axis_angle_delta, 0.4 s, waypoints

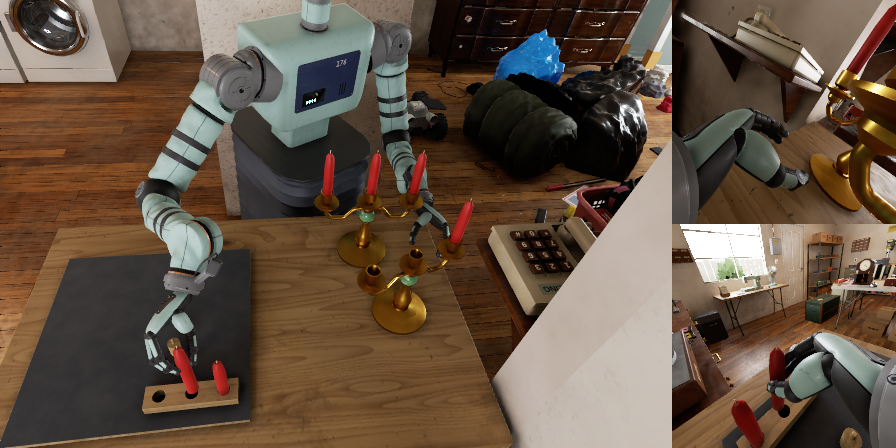R 504 -584 128, 77 -3 -64, -5 -100 0, 13, tips 13 25 104, 18 50 105, 3 50 105. L 513 -6 64, 45 -84 -29, -88 -47 0, 53, tips 13 -6 104, 18 -71 106, 3 -72 106. Base. Camera 884 -623 790, -53 47 -71, 61 79 7

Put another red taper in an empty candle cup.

right position: -1.0 6.2 7.1; rotation: -0.04 0.02 1.00 8.4; gripper: 0.0; thumb: 0.1 1.0 -0.2; index: 0.0 -0.6 -0.2; middle: 0.0 -0.3 -0.2
left position: 0.0 0.0 0.0; gripper: 5.3; index: 0.0 0.0 0.0; middle: 0.0 0.0 0.0
